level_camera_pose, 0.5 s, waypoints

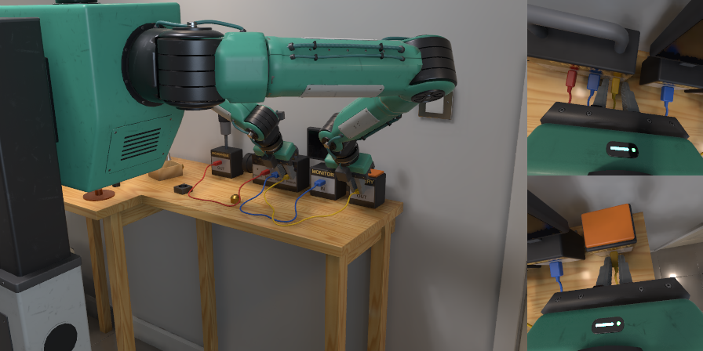R 235 477 1389, 32 83 45, 80 2 -60, 13. L 56 476 1524, 33 81 47, 81 1 -59, 24. Base. Camera 1396, -1 30 95, 100 2 0
R559619597532583545580502440013 L514619631533581547581501441024 B500500500

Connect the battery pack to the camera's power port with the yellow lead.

R559618597532583545580502440025 L514617631534581548581501441025
